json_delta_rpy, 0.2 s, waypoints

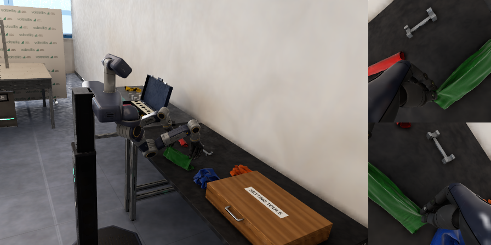R 528 -97 931, -27 -10 -96, 83 49 -29, 0, tips 16 41 126, 26 50 126, 4 48 127, -13 47 122, -28 49 110. L 458 96 933, -28 -10 -96, -95 -15 29, 0, tips 16 -41 126, 23 -55 127, 4 -48 125, -12 -47 121, -28 -49 110. Base. Camera -312 -1577 1799, 43 83 -35, 90 -43 8

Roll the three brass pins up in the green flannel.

{"right": {"position": {"x": 11.5, "y": 3.5, "z": -5.6}, "rotation": {"roll": -0.3, "pitch": 1.0, "yaw": 0.0}, "thumb": {"thumb_x": 1.1, "thumb_y": 26.7, "thumb_z": -10.8}, "index": {"index_x": -6.4, "index_y": -13.8, "index_z": -5.4}, "middle": {"middle_x": 0.9, "middle_y": -7.2, "middle_z": -3.7}, "ring": {"ring_x": 0.0, "ring_y": -0.1, "ring_z": 0.0}, "little": {"little_x": 0.1, "little_y": 0.8, "little_z": 0.0}}, "left": {"position": {"x": 11.2, "y": 4.4, "z": -5.6}, "rotation": {"roll": -0.3, "pitch": 1.0, "yaw": 0.0}, "thumb": {"thumb_x": 1.1, "thumb_y": -24.4, "thumb_z": -9.7}, "index": {"index_x": -2.8, "index_y": 15.4, "index_z": -6.2}, "middle": {"middle_x": 0.3, "middle_y": 5.8, "middle_z": -2.2}, "ring": {"ring_x": 0.0, "ring_y": 0.2, "ring_z": -0.1}, "little": {"little_x": 0.1, "little_y": 0.0, "little_z": 0.0}}, "base": {"forward": 0.0, "left": 0.1, "turn_left": 0.0}}
